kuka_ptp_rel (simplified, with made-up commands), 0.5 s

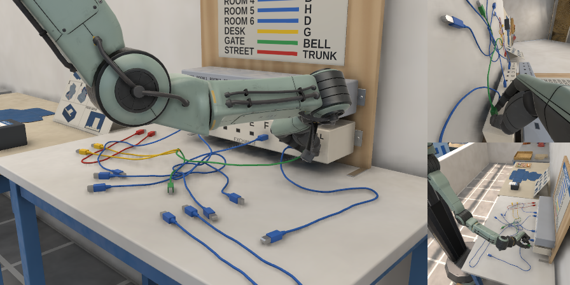R joints 9 26 63 59 -71 -138, 755 75 77, 72 20 -66, -21 98 7, 3, tips 20 38 149, 22 68 150, 8 54 76, -13 52 68. Torso joints 757. Base. Camera 50 -609 366, 53 80 -27, 83 -56 -2

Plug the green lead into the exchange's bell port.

PTP_REL {A1 -1.06, A2 1.05, A3 0.49, A4 -4.00, A5 -1.05, A6 2.94}
GRIP(0.0)
